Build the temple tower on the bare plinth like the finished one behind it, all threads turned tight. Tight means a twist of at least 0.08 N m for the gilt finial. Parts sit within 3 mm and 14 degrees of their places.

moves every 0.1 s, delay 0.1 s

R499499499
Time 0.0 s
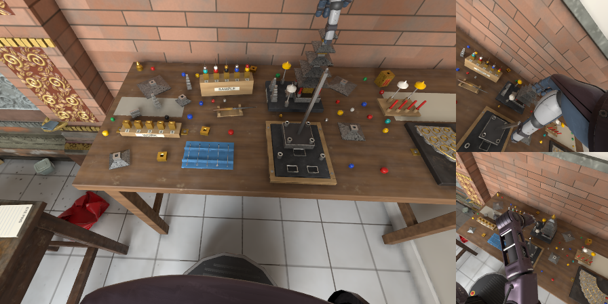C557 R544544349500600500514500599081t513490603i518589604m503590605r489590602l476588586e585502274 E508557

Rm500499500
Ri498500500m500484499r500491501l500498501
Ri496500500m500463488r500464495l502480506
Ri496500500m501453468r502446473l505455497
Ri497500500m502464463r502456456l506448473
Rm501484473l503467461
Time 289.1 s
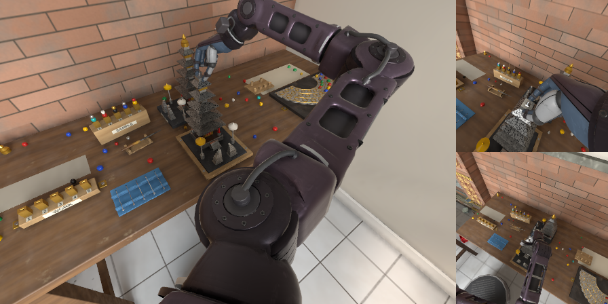C549 R482569380467590472432498573008t513525604i513553605m505538553r492536547l482535543e557541327 E425549

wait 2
Rt501506499i501494499
Rt499500500i500499500
Rt500498500i500502500
Rt500496500i500504500
Rt500492500i500509500m500499502r500500501l500500501
Rt499492500i499509500m500499505r500498505l500498504
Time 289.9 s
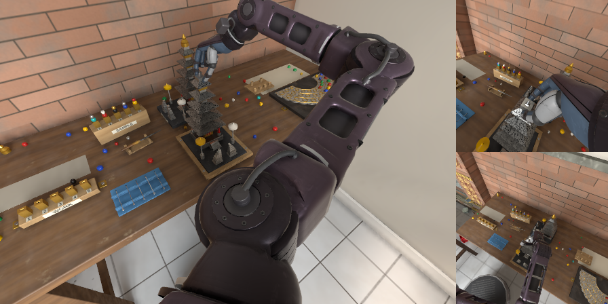C549 R482570380467590472432498573013t513522604i514556606m505538553r492536547l482535543e557541327 E425549

Rt499496500i499505500m500498506r500499504l500499503
Rt500499500m500499506r500498504l501498504
Rm500500504r500499504l501499503
Rm500501503r500499504
R500496500r500500503
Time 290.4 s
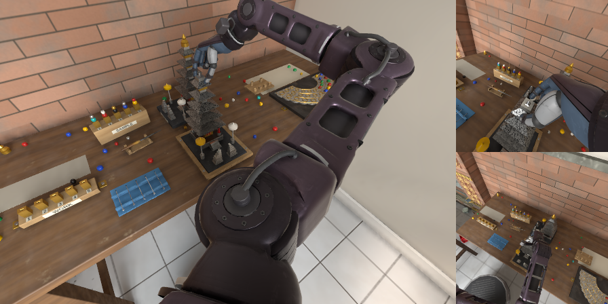C549 R482570380467590472432498573021t513516604i513563606m505536561r492533553l482533548e557541327 E425549

R502490502l500500501
R503485503501500500500t500497500i500503500l500500501
R502482504
R495484502502501500500
R484488500503501499500
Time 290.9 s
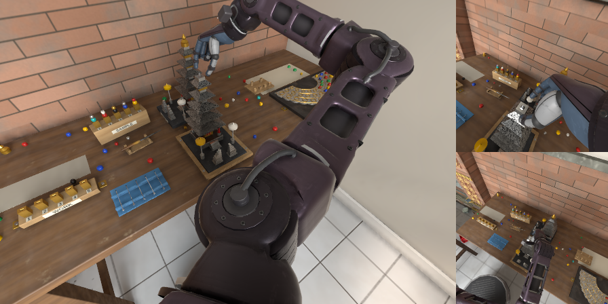C549 R483564382467590473432497573025t513514604i513565606m505537562r492534555l482533550e557540327 E425549

R471497497504501499500
R459506496503500498500
R452515497503500498500
R450522500503499497500
R451527501503499496500
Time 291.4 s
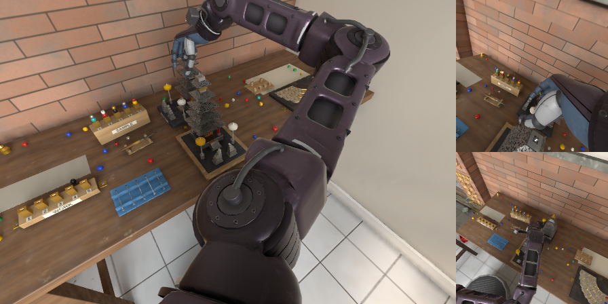C549 R467566382469593478432495574026t513513604i513566606m505537562r492534555l482533550e550538333 E425549

R453528501503500495500
R454527500504501495500
R456525498504502494500
R464519497504503494500
R476512498503503494500
